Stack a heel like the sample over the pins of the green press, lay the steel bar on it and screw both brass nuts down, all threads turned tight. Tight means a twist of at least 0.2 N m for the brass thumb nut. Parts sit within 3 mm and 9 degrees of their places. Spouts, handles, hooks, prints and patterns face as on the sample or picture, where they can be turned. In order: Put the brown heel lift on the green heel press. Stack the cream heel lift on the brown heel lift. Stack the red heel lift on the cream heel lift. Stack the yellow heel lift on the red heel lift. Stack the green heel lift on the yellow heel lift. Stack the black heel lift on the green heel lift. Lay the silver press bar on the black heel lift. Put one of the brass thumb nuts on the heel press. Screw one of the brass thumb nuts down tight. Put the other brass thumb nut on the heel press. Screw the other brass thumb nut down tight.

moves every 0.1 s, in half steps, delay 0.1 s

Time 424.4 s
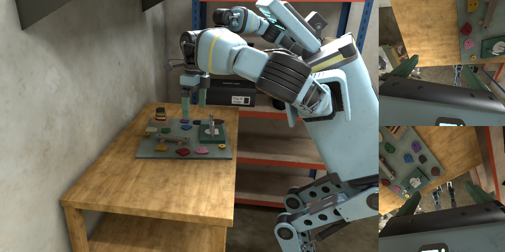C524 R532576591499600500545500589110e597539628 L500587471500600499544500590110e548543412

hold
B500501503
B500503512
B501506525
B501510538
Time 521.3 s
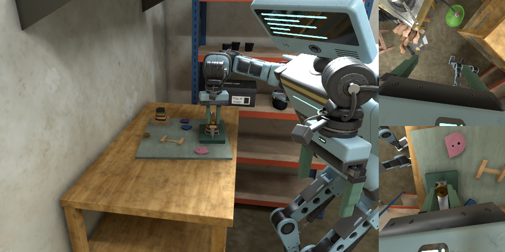C524 R519620529499600500400499495027e541572603 L559587364501600500475500597110e634542350

hold
hold
R500500500500452500500e500498503
R500500500500404500500
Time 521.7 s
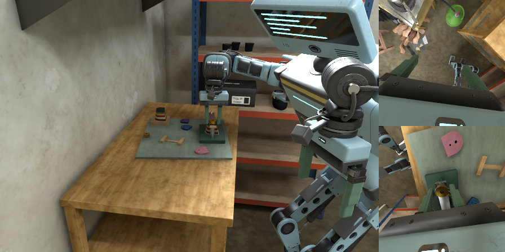C524 R519620529499600500400499499037e541572603 L559587364501600500475500597110e634542350

R500498500500386500500
R500500500500386500500e500502503
R500500500500384500500
R500500500500384500500
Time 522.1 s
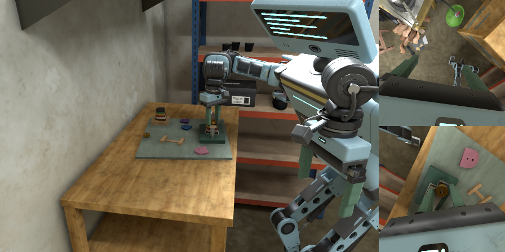C524 R519620529499600500429499430037e541572603 L559588364501600500475500597110e634542350

R500500500500384500500e501502504
R500502500500384500500
R500500500500384500500
R500500500500384500500e499504498
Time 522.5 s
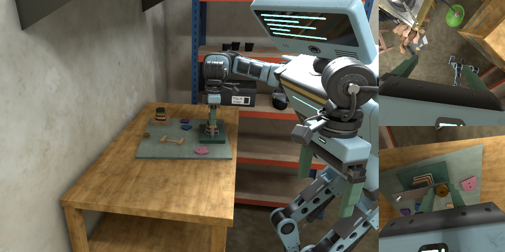C524 R520620530500600500507500400037e541573603 L559588364501600500475500597110e634542350

R500500500500386500500
R500500500500386500500
R500500500500384500500e500498500
R500500500500384500500
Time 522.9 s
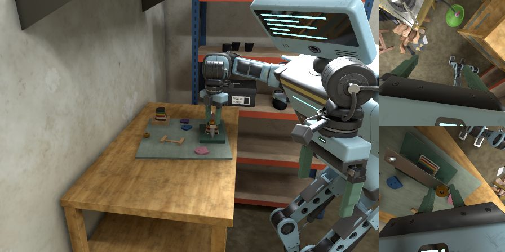C524 R520620530500600500579500439037e541574603 L559587364501600500475500597110e634542350

R500498500500384500500
R500502500500384500500
R500500500500384500500e499504498
R500500500500384500500
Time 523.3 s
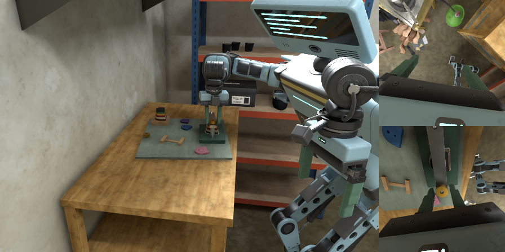C524 R520620530500600500600500510037e540575603 L559588364501600500475500597110e634542350

R500498500500384500500
R500500500500386500500e500500500
R500500500500386500500
R500500500500384500500
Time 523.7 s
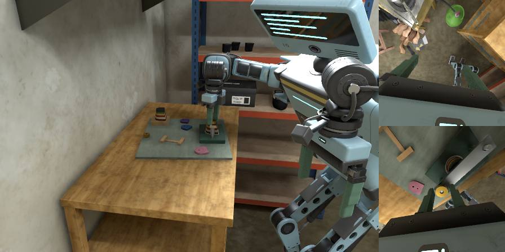C524 R519620529499600500549500587037e540575603 L559587364501600500475500597110e634542350

R500500500500384500500e500500500
R500500500500384500500
R500500500500384500500
R500502500501386502500
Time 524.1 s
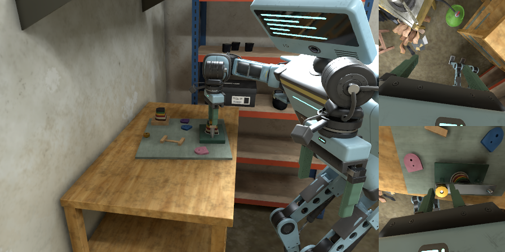C524 R519620529499600500466500594037e540576603 L559587364501600500475500597110e634542350

R500500500501386502500e499502498
R500500500500418500500
R500500500500464500482
hold
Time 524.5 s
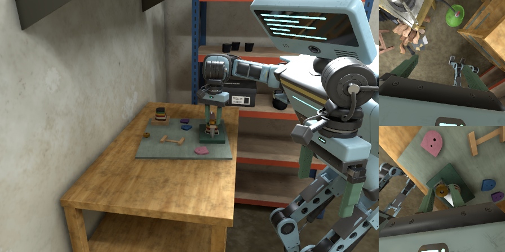C524 R520620529499600500411499545037e540577603 L559587364501600500475500597110e634542350

hold
hold
hold
hold
R500504500500548500500
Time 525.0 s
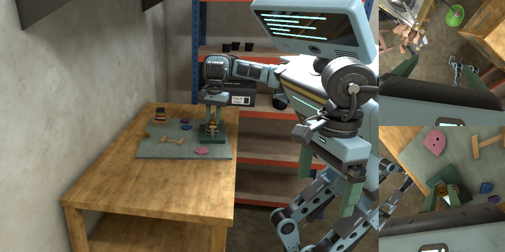C524 R520620530499600500409499542028e540577603 L559587364501600500475500597110e634542350

R500508500500596500500e501496502
R500510500500614500500e501496502
R500512500500616500500
R500514500500618500500
